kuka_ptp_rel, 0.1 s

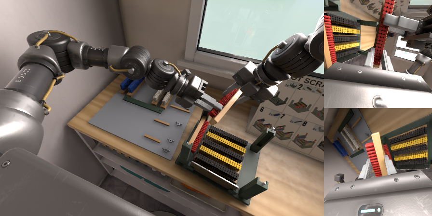R joints 106 23 -97 101 -61 10 13, 555 -48 257, 14 40 -91, -31 -85 -42, 35. L joints 87 38 -96 115 -19 8 -19, 485 -6 257, 3 -92 -40, -14 -40 91, 20. Torso joints 737. Base. Camera 122 30 630, 61 25 -76, 38 -93 0

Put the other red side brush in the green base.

R: GRIP(0.3)
L: PTP_REL {A1 -0.35, A2 0.09, A3 0.04, A4 -0.09, A5 0.37, A6 0.09, A7 -0.37}
L: GRIP(41.1)
